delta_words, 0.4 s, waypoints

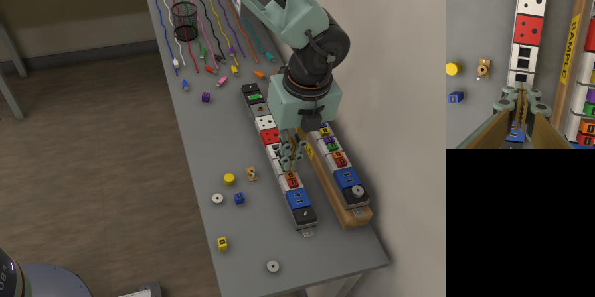R 161 751 562, 0 100 0, 97 0 25, 0. Base. Camera 817, 1 78 62, 100 -1 0

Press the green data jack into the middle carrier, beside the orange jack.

R down 11 tipaway 0 B500500500
